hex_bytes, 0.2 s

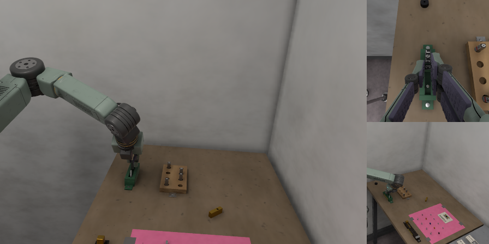R -133 482 885, 2 78 62, 100 0 -3, 10. Base. Camera 1355, 3 36 93, 100 -7 0

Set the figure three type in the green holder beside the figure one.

7EC7FE831800800800EFD800800800
